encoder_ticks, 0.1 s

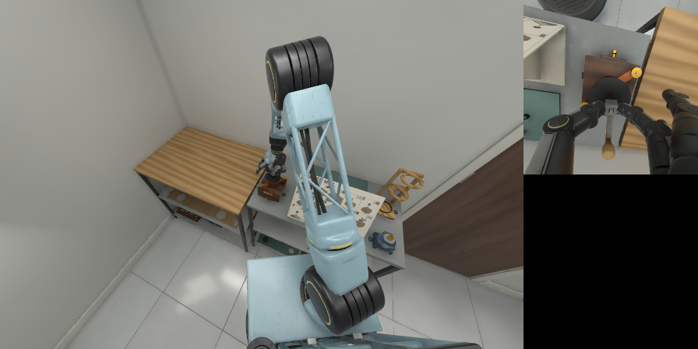R joints -18 39 -15 111 22 29 -82, 691 70 196, 7 3 -100, 36 93 5, 16, tips 0 -20 176, 30 95 176, 0 19 178, -30 95 176. Torso joints 659. Base. Camera 17 197 986, 64 -5 -77, -8 -100 0
1849,2492,1880,3311,2296,2374,1119,16,0,-20,176,30,95,176,0,19,178,-30,95,176,659,0,0,2048

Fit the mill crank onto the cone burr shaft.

1842,2496,1872,3311,2309,2373,1108,2,0,-9,172,30,95,176,0,2,172,-30,95,176,659,0,0,2048
